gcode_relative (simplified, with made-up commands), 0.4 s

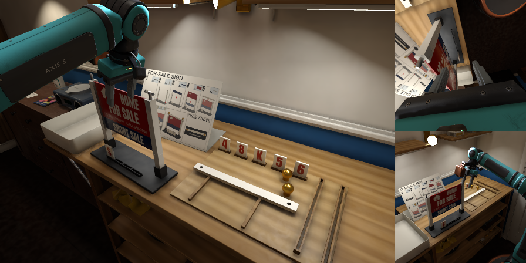R 527 123 344, -2 36 -93, -100 -6 0, 58. Base. Camera 202 -448 600, 64 57 -52, 65 -76 -4

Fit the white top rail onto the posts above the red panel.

G91 G1 X12.2 Y-85.0 Z-32.2 A0.1 B0.0 C0.8 S57.6
